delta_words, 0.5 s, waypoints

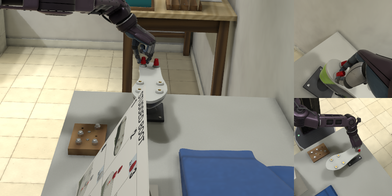R 12 529 1387, 0 100 0, 100 0 1, 4, tips 13 27 105, 13 51 105, 5 37 54, -8 34 49, -18 34 44. Base. Camera 1499, 2 43 90, 100 -4 0

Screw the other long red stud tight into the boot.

R right 0 close 1t488502500i512499500m500500504r500499504l501500503 B500500500
